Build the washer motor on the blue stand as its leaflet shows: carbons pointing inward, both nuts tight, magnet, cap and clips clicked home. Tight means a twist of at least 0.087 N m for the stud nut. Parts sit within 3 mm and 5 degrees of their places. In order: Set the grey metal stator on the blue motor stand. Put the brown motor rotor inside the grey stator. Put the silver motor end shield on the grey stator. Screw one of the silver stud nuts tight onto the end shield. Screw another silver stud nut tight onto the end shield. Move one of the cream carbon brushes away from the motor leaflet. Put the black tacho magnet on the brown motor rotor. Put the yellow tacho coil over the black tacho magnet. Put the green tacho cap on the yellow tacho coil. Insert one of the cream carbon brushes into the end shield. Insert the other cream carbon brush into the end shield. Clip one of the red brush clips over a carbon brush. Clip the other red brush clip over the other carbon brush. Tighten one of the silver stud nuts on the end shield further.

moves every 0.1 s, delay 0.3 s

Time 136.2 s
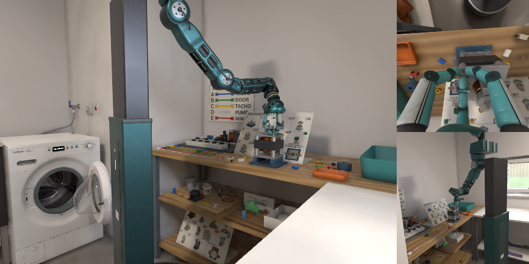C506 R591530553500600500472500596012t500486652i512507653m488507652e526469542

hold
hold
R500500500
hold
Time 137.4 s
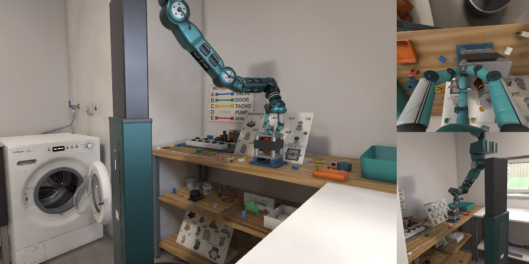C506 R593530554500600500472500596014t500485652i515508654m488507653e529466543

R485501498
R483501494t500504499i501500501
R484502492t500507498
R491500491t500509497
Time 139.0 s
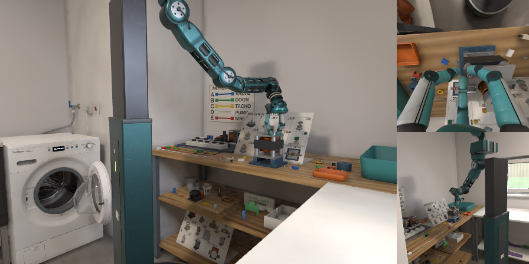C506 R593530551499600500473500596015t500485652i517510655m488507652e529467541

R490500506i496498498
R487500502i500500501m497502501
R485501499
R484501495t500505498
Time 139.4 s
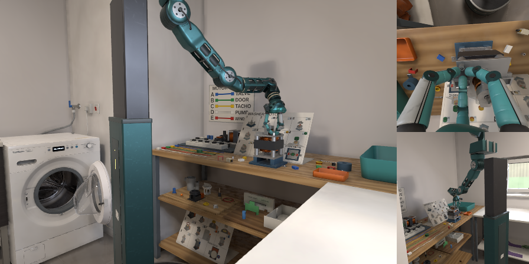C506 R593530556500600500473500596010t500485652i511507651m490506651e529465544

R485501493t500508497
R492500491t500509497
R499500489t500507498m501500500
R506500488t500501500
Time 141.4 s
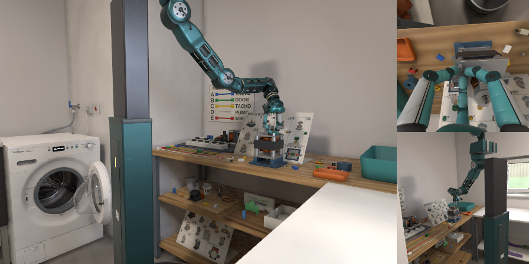C506 R592530556501600500472500596015t500481654i512507652m488507652e527467544

R499501489t500506497
R506501488t500501500
R509501489t500498501
R513500489m502499499
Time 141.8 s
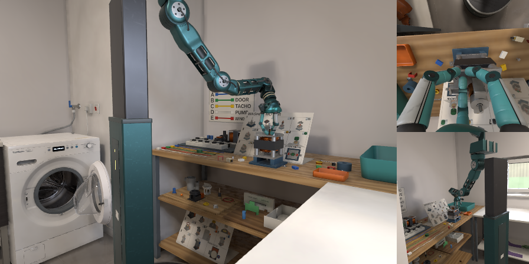C506 R587530553500600500472500596011t500487651i512507652m487507652e523472541

R513501491t500498501m505497498
R512500497m507496497
R510499505
R507499511m501499500
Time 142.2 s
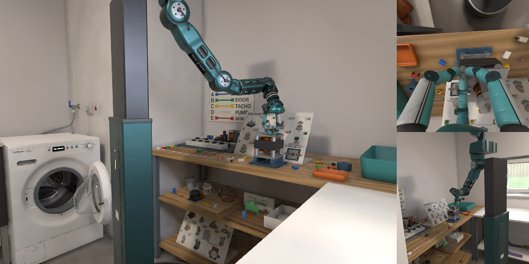C506 R591530550500600500472500596015t500486652i512507652m483510654e525471540

R504499515
R502499517m499501501
R501500517i494496497
R496501511i493496497
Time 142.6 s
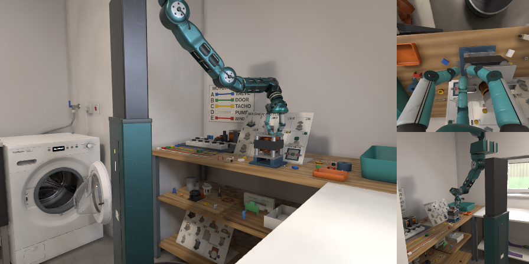C506 R593530550499600500473500596015t500485653i516510654m488507652e529467541

R490500506i496498499
R487500501i499500500
R484501498t500502499m497501501
R483502494t500505498i501501500m499501500
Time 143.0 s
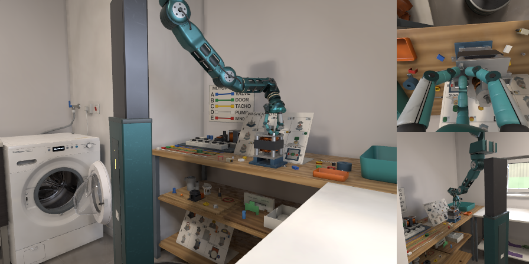C506 R593530556500600500473500596011t500485653i512507652m490506652e529466544

R485501493t500508497
R495500493t500509497
R504501492
R510501496t500499500
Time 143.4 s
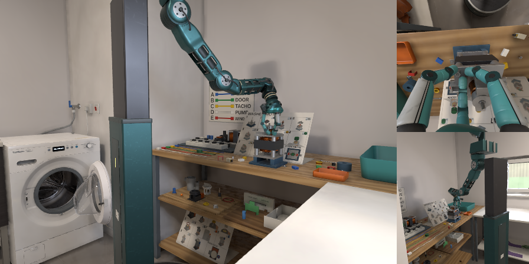C506 R588530554500600500472500596015t500481654i512507652m487507653e525470542

R511500500
Rt500498501m502499500
hold
hold
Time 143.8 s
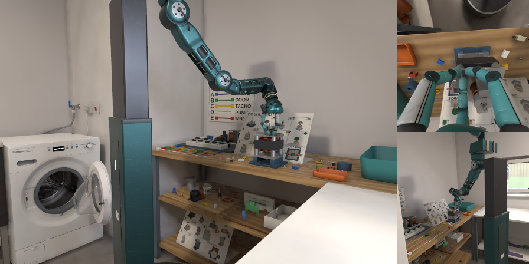C506 R590530553500600500472500596013t500486652i512507652m486508653e525470541

R499500501
hold
hold
hold
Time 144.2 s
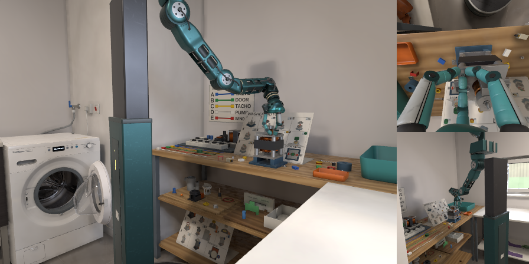C506 R591530553500600500473500596012t500486653i512507652m488507653e526469542

hold
hold
hold
hold
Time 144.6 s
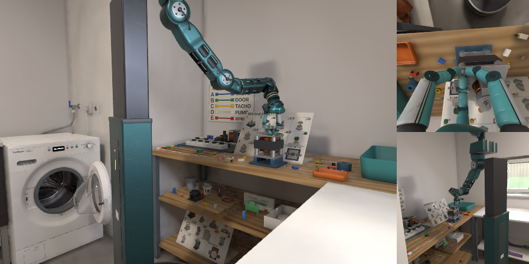C506 R591530553500600500473500596012t500486653i512507652m488507653e526469542

hold
R501501500500502500500
R501502500500503500500
R501501500
R500500500500501500500
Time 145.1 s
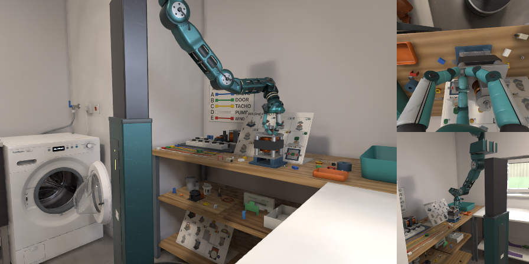C506 R591530553500600500473500596012t500486653i512507652m488507653e526469542

R500500500m499500500
hold
Rt500503500i498499501m503498500
Rt500505500i496498501m505497500
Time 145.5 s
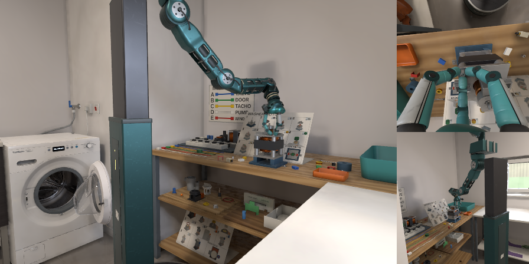C506 R591531553500600500475500597012t500486653i512507652m488507653e527468542

Rt500506500i496498500
Rt500500499i495497499
Rt500510494i487493492m513493492
Rt500520488i476486483m524486482
R500501500500501500500t500527483i469482473m532482472
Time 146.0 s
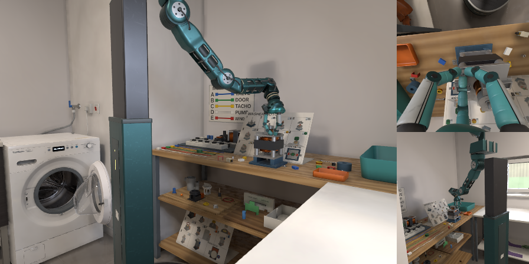C506 R591531553500600500476500597007t500488654i511506653m490506654e527468542

R500500500500507500500
R500499500500513500500
R500499500500516500500
R500499500500517500500m530482474
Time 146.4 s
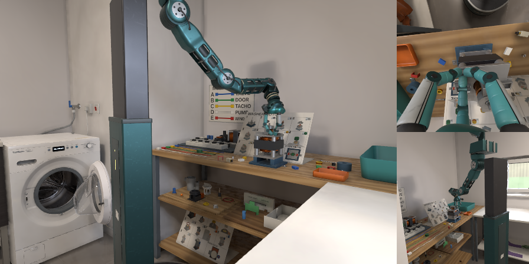C506 R591531553500600500477500597003t500489652i509505652m492505652e527468542

R500499500500517500500
R500499500500516500500
R500499500500510500500
hold
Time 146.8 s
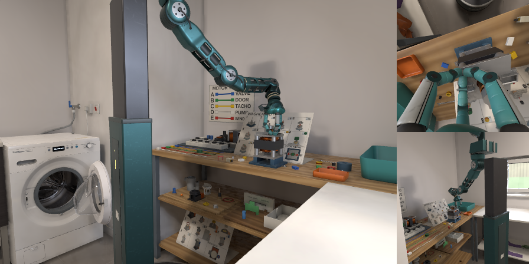C506 R591531553500600500500500600003t500489652i509505652m492505652e531464543

hold
Rt500520488i477486482m524486481
Rt500507497i491495495m509495495
Rt500499500i501500500m499500500
Rt500499500
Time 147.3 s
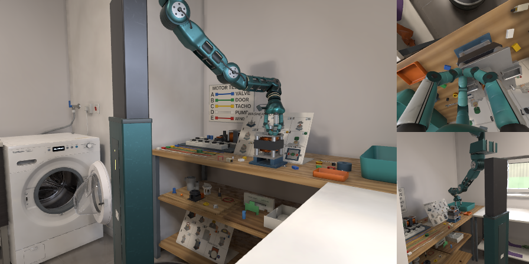C506 R591531553500600500511500599004t500489652i509505652m492505652e534461544

Rt500498500i501501500m499501500
Rt500498499i501501499m499501499
Rt500495499i505503499m495503499
Rt500494500i506503500m494504500
Rt500496500
hold
Ri501500500
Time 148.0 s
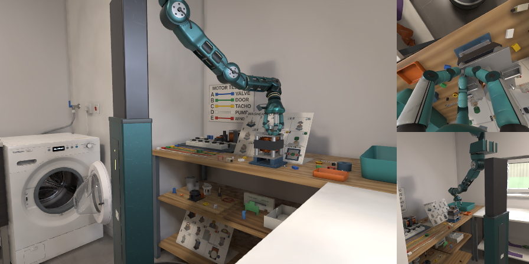C506 R591531553500600500511500599014t500484652i513507652m488507652e534461544

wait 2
R500501500500484500500
R500500500500468500500
R499500500500460500500
R499500500500459500500
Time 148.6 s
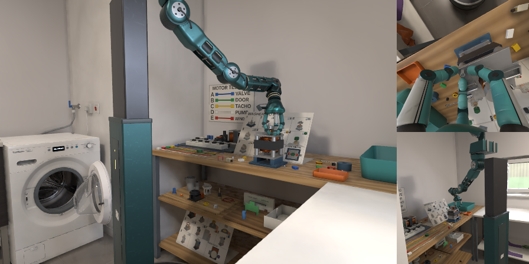C506 R591531553500600500511500599021t500481652i516509652m483510653e534461544

R499500500500460500500
R500500500500462500500
R501500500500476499500
R500500500500490499500
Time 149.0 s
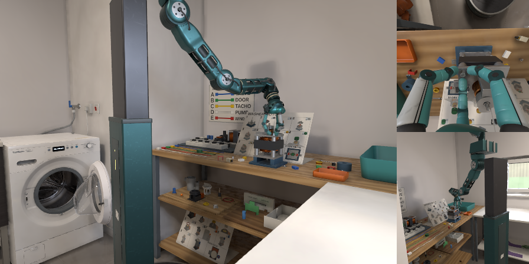C506 R591531553500600500462499592021t500481652i516509652m484509653e525470541

R500500500
hold
Rt500502500i498499500m503498500
Rt500504500i496498500m505497500
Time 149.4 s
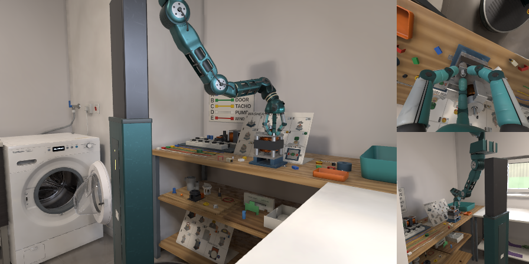C506 R591531553500600500431500573021t500481652i516509652m484509653e519475538

hold
Rt500504500i496498500m505497500
Rt500504500i496498500m505497500
Rt500504500i496498500m505497500
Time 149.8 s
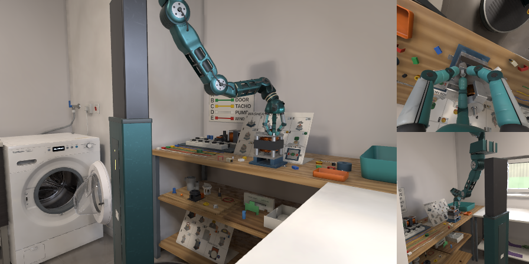C506 R591531553500600500431500573016t500484652i514508652m487508653e519475538

Rt500504501i495497500m501499500
Rt500503498i494497496m507496496
Rt500513492i482490488m519489487
Rt500522485i472484477m529483476
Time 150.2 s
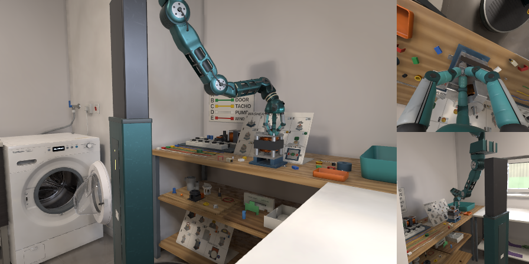C506 R591531553500600500431500573008t500487652i511507653m490506654e519475538

R500500500500502500500t500524484i470483474m532482472
R500499500500508500500i470483475m531482473
R500499500500515500500m530482474
R500499500500520500500i471483476
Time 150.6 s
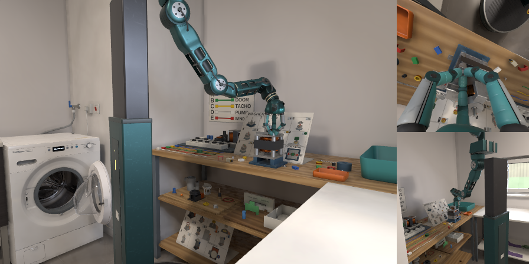C506 R591531553500600500431500573004t500489651i509505652m492505652e519475538

R500499500500521500500
R500499500500520500500
R500499500500520500500
R500499500500520500500
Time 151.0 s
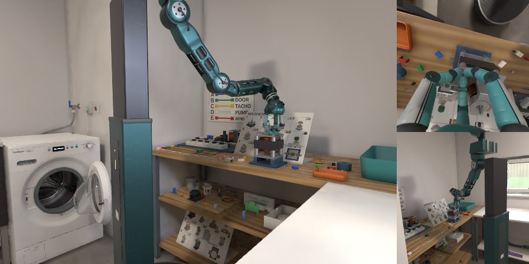C506 R591531553500600501449500586004t500490651i509505651m492505652e522473540

R500499500500520501500
R500499500500520501500
R500499500500520500500
R500499500500520500500
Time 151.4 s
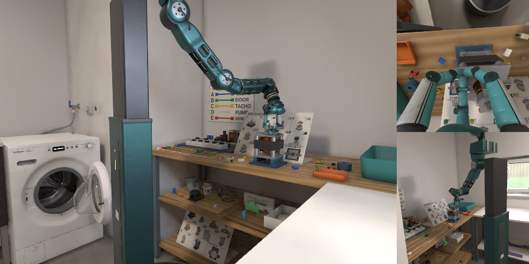C506 R591531553500600501476500597004t500490651i509505651m492505652e526469542

R500499500500519500500
R500499500500512500500
R499499500500505500500
hold
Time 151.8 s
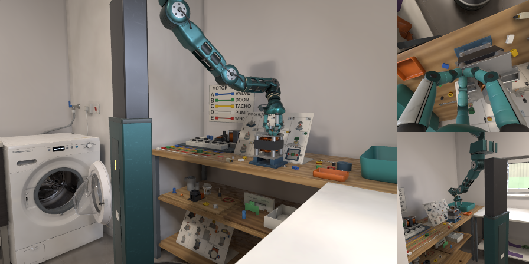C506 R591531553500600501504499600004t500490651i509505651m492505652e532463543

hold
hold
hold
Rt500512494i484491490m517490489
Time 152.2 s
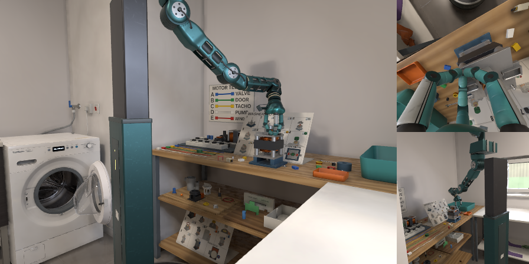C506 R591531553500600500512499599004t500490651i509505651m492505652e533461544

Rt500501500i499500500m501500500
Rt500499500i501500500m499500500
Rt500499500i501501500m499501500
Rt500498499i501501499m499501499
Rt500498499i502501499m499501499
R500500500t500494500i504502500m494503499
Ri504502501m494504500
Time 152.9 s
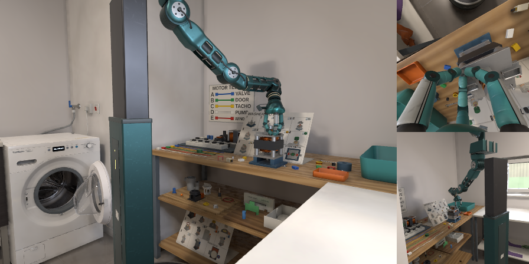C506 R591531553500600500512499599008t500487652i511506652m490506653e533461544

Rt500497501m495503500
Rt500499501i502501501
hold
hold
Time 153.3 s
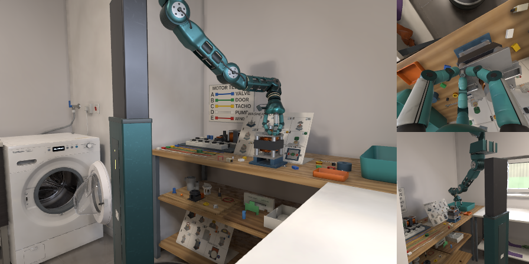C506 R591531553500600500512500599017t500482652i514508652m486508652e534461544

R500500501500484500500
R500500501500468500500
R499500500500460500500
R500500499500459500500
R500500500499459500500
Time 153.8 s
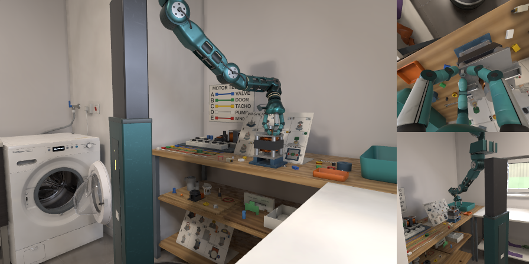C506 R591531553500600501504499600021t500481653i516509653m483510652e532463544

R500500500499462499500
R500500500500476499500
hold
hold
